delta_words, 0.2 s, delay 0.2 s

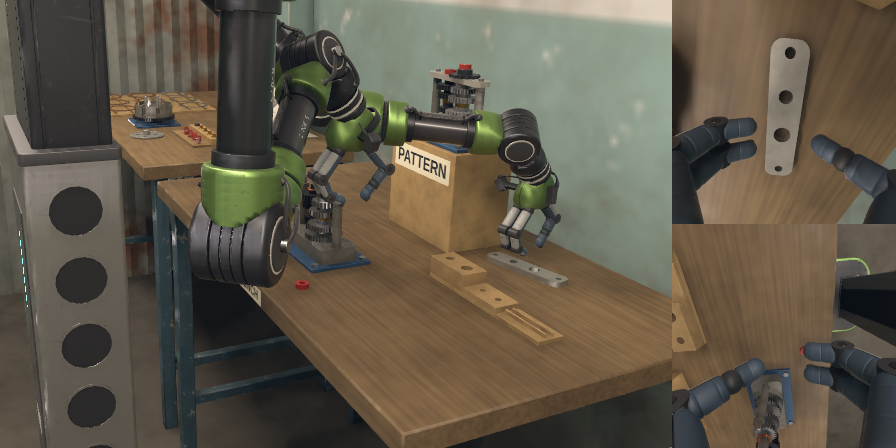R 36 353 1144, 1 100 0, -89 1 -45, 33, tips 0 -26 129, 12 25 131, -12 25 131. L 375 487 1309, 0 100 0, 78 0 63, 47, tips 0 32 129, 12 -32 130, -12 -31 131. Base. Camera 529, 1 32 95, 100 -3 0

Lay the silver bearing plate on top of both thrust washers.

R right 0 open 1t500500500i500500500m500500500 L down 40 away 1 tipaway 0t500500500i500500500m500500500 B500500500
